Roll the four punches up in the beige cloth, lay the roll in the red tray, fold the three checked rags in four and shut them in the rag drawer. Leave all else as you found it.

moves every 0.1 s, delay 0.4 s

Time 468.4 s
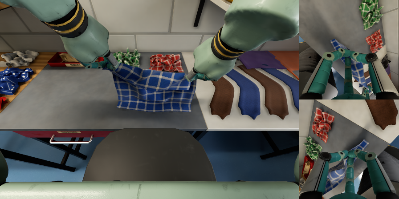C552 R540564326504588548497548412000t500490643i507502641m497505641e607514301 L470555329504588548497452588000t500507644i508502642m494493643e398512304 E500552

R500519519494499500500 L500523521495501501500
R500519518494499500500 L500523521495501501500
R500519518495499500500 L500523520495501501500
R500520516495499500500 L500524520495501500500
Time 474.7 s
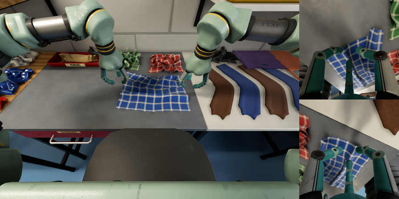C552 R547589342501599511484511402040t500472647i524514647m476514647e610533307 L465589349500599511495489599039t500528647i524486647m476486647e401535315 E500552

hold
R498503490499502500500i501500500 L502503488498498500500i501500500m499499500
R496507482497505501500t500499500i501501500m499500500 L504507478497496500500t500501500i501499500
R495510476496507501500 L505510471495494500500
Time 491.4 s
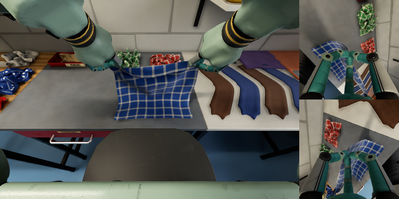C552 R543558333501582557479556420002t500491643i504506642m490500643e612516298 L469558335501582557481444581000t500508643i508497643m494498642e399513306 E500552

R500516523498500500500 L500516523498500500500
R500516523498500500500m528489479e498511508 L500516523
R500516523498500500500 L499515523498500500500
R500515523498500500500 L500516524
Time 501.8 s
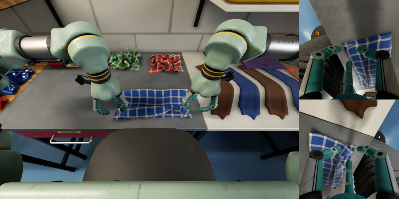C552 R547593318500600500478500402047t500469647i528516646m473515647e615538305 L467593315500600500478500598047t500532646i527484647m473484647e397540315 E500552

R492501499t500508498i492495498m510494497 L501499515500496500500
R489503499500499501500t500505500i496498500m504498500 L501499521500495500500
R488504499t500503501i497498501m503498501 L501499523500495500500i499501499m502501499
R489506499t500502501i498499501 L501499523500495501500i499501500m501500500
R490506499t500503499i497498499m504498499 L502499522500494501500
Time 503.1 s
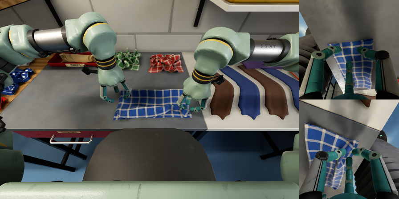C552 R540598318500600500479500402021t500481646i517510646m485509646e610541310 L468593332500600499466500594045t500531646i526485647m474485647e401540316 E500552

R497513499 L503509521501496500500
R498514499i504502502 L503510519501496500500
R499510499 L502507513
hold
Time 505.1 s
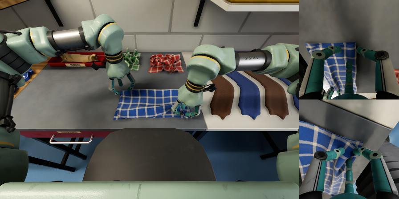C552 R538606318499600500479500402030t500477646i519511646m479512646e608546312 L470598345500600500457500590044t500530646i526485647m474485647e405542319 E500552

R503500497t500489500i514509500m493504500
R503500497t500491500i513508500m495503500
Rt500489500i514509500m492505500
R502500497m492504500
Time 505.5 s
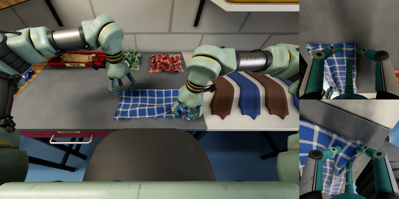C552 R538606317500600500479500402048t500466646i527515646m473515646e608546311 L470598345500600500457500590044t500530646i526485647m474485647e405542319 E500552

Rt500496500i501501500m499501500
R501499498t500509499i487492499m511494498
Rt500522496i473484494m525487492
Rt500531492i464479487m534481484
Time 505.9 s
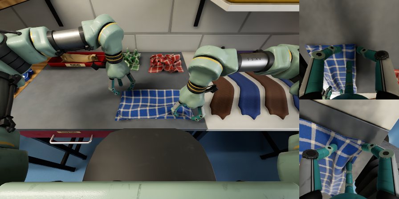C552 R539606317500600500479500402072t500455646i542524646m467519646e609546311 L470598345500600500457500590044t500530646i526485647m474485647e405542319 E500552

Rt500524493m526485487
Rt500486504i516509506m478513507
hold
R499493498t500484506i520511509m475515510
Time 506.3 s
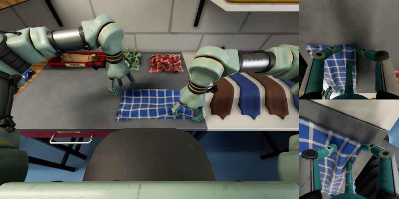C552 R540607316499600500479500402041t500467644i526515643m481511642e610546310 L470598345500600500457500590044t500530646i526485647m474485647e405542319 E500552

R497480498t500493501i510506502m488507502
R494471497500501499500t500482501i490494498m510494498
R491468496t500495500i474486490m526485490
R487473495t500484499i501501500m499500500
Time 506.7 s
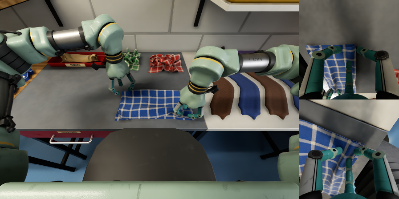C552 R540606316499600500479500402050t500464646i528516645m473516645e610546310 L470598345500600500457500590044t500530646i526485647m474485647e405542319 E500552

R483479495500501500500t500499499
R478483495t500507500i514508505m485508505
R473486495500502500500t500512500
R469488495t500512500i500500501m500500501
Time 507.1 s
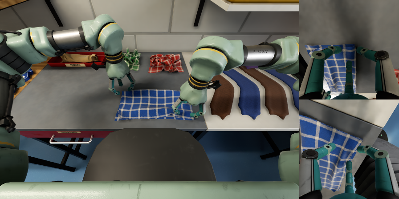C552 R538598315500600500478500402042t500453647i517510642m483510642e607540311 L470598345500600500457500590044t500530646i526485647m474485647e405542319 E500552

R463489494t500503499i495497499m504498499
R459491494500501500500t500509497i485491495m515492495
R454494494500502500500t500505500i499499500m501499500
R458496494
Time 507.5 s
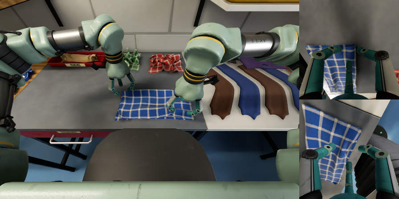C552 R530593314500600500477500403059t500458647i531518647m469517647e599537316 L470598345500600500457500590044t500530646i526485647m474485647e405542319 E500552

R472498496t500502501
Rm497502501
hold
hold
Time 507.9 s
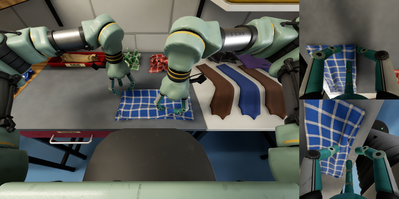C552 R517591313501600500475500403043t500466646i523513645m477513645e584535322 L470598345500600500457500590044t500530646i526485647m474485647e405542319 E500552

hold
R485499499501499501500 L501499499500499500500
R470499499502497501500
R458500499502496500500 L502498499500498500500
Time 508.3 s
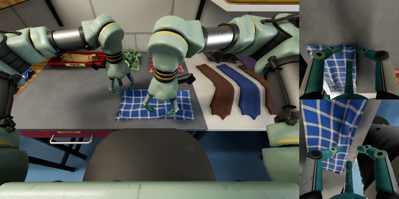C552 R512590312501600500474500403049t500467646i528516647m472516647e581535323 L470598345500600500457500590044t500530646i526485647m474485647e405542319 E500552

R456500500502496500500 L501498500500498500500
R458501500502496500500 L502498500500498500500
R461502500501496501500i499500500m501500500 L502498499500498500500
R464503500501496501500t500503499i495497498m505497498 L503498499500498500500
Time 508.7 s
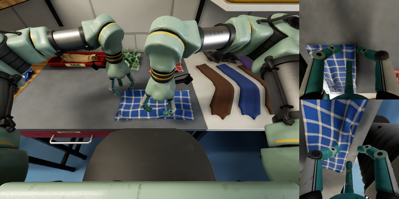C552 R506590312500600501476501403049t500467646i528516647m472516647e573535325 L470598345500600500457500590044t500530646i526485647m474485647e405542319 E500552

R466503500501496501500t500501500i499500500m501500500
R469504500501496500500i501500500m499500500 L503499499500499500500
R472504500501496500500 L502499499500499500500
R475505500 L503499499
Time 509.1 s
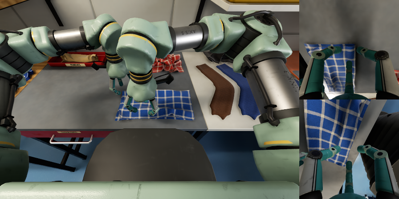C552 R493591313500600503481502402049t500467646i528516647m472516647e560534327 L471598345500600500454500589044t500530646i526485647m474485647e406542320 E500552

R479505500501497501500 L502499499501499500500
R482505500500497501500 L503499499
R485506500500497500500
R488508500 L503501499
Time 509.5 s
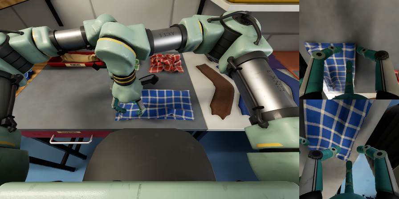C552 R482593313500600503485503401047t500468646i527515646m473515646e550534327 L471598345500600500453500588044t500530646i526485647m474485647e407542320 E500552

R490512500500498500500 L502505499
R492516500499498501500 L502510499
R493519500498498501500 L502514499
R495522501498498500500 L503517499
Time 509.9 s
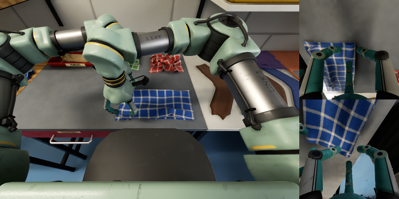C552 R476595314500600503488503401048t500468646i528516646m472515646e544536326 L472598345500600500453500588044t500530646i526485647m474485647e407543320 E500552

R496522501498498500500 L503518498
R498516500 L502513498
hold
R501502499
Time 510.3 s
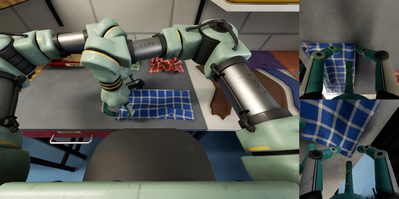C552 R473601314500600502490502400048t500468646i528516646m472515646e542540327 L473602345500600500453500588044t500530646i526485647m474485647e407545321 E500552

hold
hold
hold
hold
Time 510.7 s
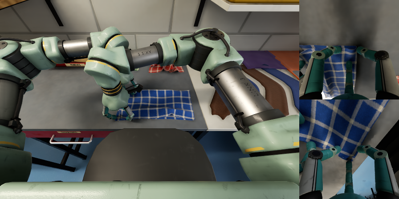C552 R472606314500600500492500400048t500468646i528516646m472515646e541543327 L473606345500600500453500588044t500530646i526485647m474485647e407548321 E500552

L501499500
L502499500
Ri500501500
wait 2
Li499500500
R501500499 L501501499
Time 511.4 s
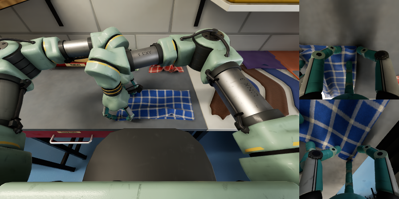C552 R472606315500600500492500400048t500468646i528516646m472515646e541544327 L473606345500600500453500588044t500530646i526485647m474485647e408548321 E500552

R501502499 L501502499
R501504499 L501503499m499499500
R501504499i501500500 L501504499
R501504500i501500501
hold
Rt500502500i498499500m503499499
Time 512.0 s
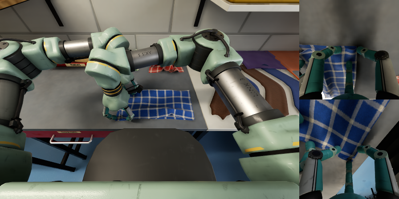C552 R472606315500600500492500400047t500468646i527516646m472515646e541544327 L473606345500600500453500588044t500530646i526485646m475486647e408548321 E500552

Rt500507498i492495498m509495497 Lt500498500i498500500m501500500
R501503500t500516494i481489492m520489491 Lt500493498i491504497m509505497
Rt500525489i471483484m529484483 Lt500485495i482510493m518510493
Rt500521491i477487487m523487487 Lt500482492i476513488m523513488
R501500498t500508498i491495497m508495498 L500502499t500488495i484509493m515509493
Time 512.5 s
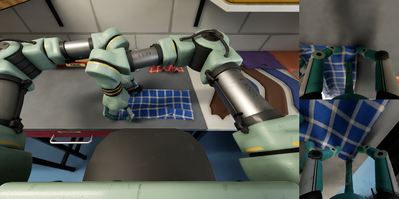C552 R472607315500600500492500400046t500468646i527516646m473515646e541544328 L473606346500600500453500588043t500530646i526486646m474486646e408548322 E500552

R501500498t500499503i499503503m502501503 Lt500497500i496503500m504502500
R501501498t500497504i502506505m499503505 L501501499t500501502i502499503m499499503
R501503498t500498503i502505504m499503504 L501502499t500502502i505498504m497498503
R501504499t500500503i501502503m500501503 Lt500502502i505498504m496498503
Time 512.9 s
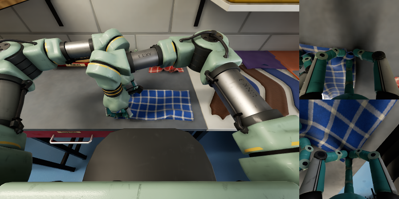C552 R472608315500600500492500400003t500488639i508500636m492503637e541545328 L473607345500600500453500588008t500515641i509494639m491495639e408549321 E500552

Rt500503502i497499501m504498500 L500504499t500502502i506497504m496498503
R501504499499500500500t500508499i491495497m510494496 Lt500503502i506497504m495498503
R501504498t500504500i494497498m507496497 L500504500t500503502i506497504m495498503
R501503498t500501501i497500500m505498499 Lm495497503
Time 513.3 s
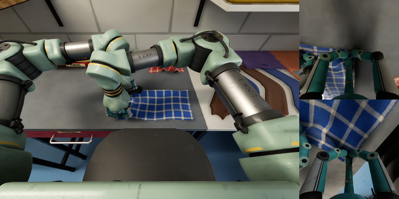C552 R472607315499600501492501400008t500486642i509505642m490506642e541545328 L473607345500600501453499588011t500517643i510494641m490494642e407549321 E500552

Rt500496502i502503501m500501500 Lt500505502i507497504m494497503
Rt500488503i509508503m492505502 Lt500507502i509496503m491495503
Rt500483504i514511504m487509503 L500504499t500509503i510495504m489495504
Rt500482504i515511504m486509503 Li511495504m489494504
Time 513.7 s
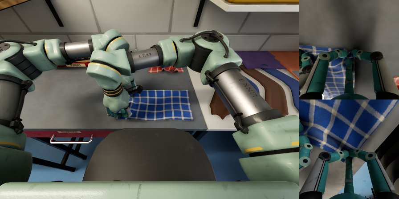C552 R472607315499600501492501400002t500491642i508502642m491504643e541545328 L473607346500600501453499588013t500517644i512493643m489493643e407549321 E500552

Rt500482505i516511505m486509504 L500503499t500508503i512494505m488494504
Rt500483504i515511504m487508503 L500504499t500508502i512494504m488494503
Rt500484504i515511504m488507503 Lt500508502i513494504m488494503
R501503500t500491503i508506503m494504502 Lt500503501i507497503m494497502
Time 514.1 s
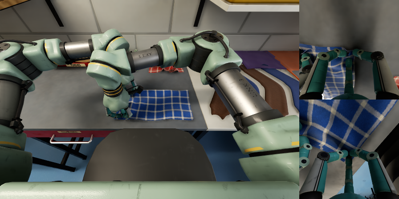C552 R472607315499600500492500400014t500485643i513506643m486508644e541545328 L473607346500600501453499588020t500520645i514491643m486491644e407549322 E500552

Rt500503500i495498499m507496498 Lt500495499i499502500m503502500
Rt500514496i483490493m520489492 L500504498t500487496i489507496m513508495
Rt500523490i472484484m530482482 Lt500480491i480512489m522513488
R501502499t500523489i473484482m527484481 Lt500478488i475515484m526515483
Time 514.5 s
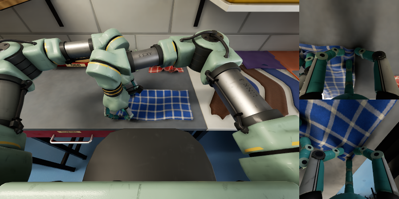C552 R472607315499600500492500400034t500475645i520512644m477513646e541544328 L473607346500600501453499588031t500526646i518489644m479488645e407549322 E500552

Rt500514494i484491490m516491490 Lt500483491m520512487
R501500498t500505499i490498497m511496496 L501501498t500489495i486508492m514508492
R501501499t500501502i496501501m506499500 L501502499t500492497i489506495m510505495
R501503499t500499502i498502502m503501501 Lt500494499i493504498m507503498
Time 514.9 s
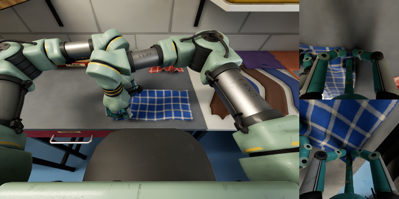C552 R472608315499600500492500400001t500490640i507501638m492502639e541545328 L473608346500600500453500588007t500514642i509494640m491495641e407549321 E500552

Rt500499502i500503502m502501501 L500503499t500497500i496502500m503501500
Rt500500501i500502502m502501501 L500504499i495503499m504502499
R501503499t500497502i502503502m500502501 Lt500495498i494504498m505503498
Rt500493503i506505503m495504502 L500504499t500497499i496502499m503502499
